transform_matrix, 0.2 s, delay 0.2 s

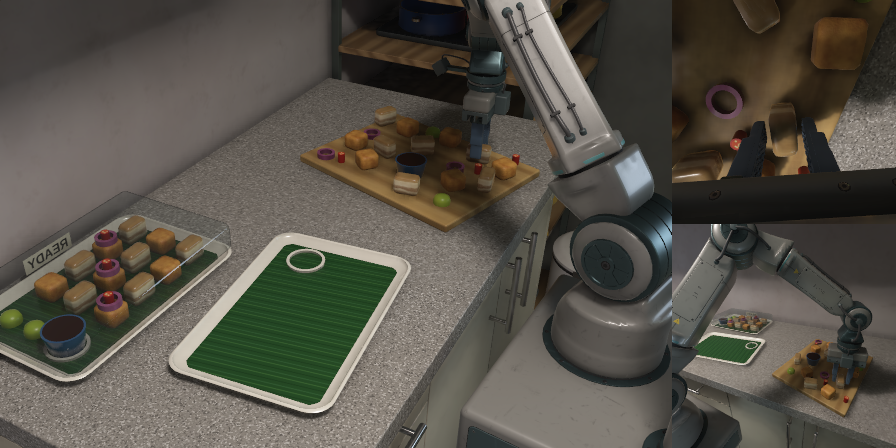R 421 -358 45, -1 0 -100, 17 -99 0, 33. Camera -81 850 682, 48 -70 -53, -82 -57 0
matrix: 0.986 0.169 -0.011 0.421 0.169 -0.986 -0.005 -0.358 -0.011 0.003 -1.000 0.045; gripper: 0.033

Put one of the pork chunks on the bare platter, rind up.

matrix: 0.985 0.172 -0.009 0.421 0.172 -0.985 -0.005 -0.357 -0.010 0.003 -1.000 0.035; gripper: 0.030
